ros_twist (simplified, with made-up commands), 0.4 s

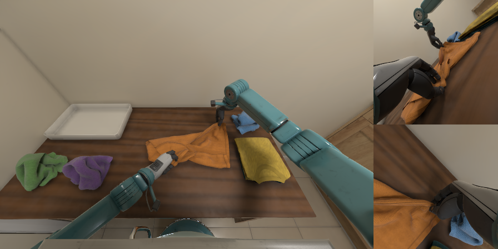R 583 -173 865, -37 0 -93, 93 0 -37, 0, tips 17 44 122, 22 57 125, 4 53 124. L 387 63 822, 40 -27 -88, -74 47 -48, 20, tips 15 -30 124, 21 -65 126, 4 -65 126. Base. Head 0 49. Camera 149 0 1354, 66 0 -75, 0 -100 0

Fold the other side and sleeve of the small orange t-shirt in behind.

right_twist: {linear: {x: 0.000, y: 0.000, z: 0.000}, angular: {x: 0.00, y: 0.00, z: 0.00}}
right_gripper: {position: 0.000}
right_thumb: {thumb_x: 0.000, thumb_y: 0.000, thumb_z: 0.000}
right_index: {index_x: 0.000, index_y: 0.000, index_z: 0.000}
right_middle: {middle_x: 0.000, middle_y: 0.000, middle_z: 0.000}
left_twist: {linear: {x: 0.001, y: -0.003, z: -0.002}, angular: {x: 0.04, y: 0.04, z: 0.00}}
left_gripper: {position: 0.010}
left_thumb: {thumb_x: 0.002, thumb_y: -0.021, thumb_z: -0.006}
left_index: {index_x: -0.003, index_y: 0.022, index_z: -0.006}
left_middle: {middle_x: 0.003, middle_y: 0.010, middle_z: -0.005}
cmd_vel: {linear: {x: 0.000, y: 0.000}, angular: {z: 0.000}}
head: {pan: 0.00, tilt: 0.00}
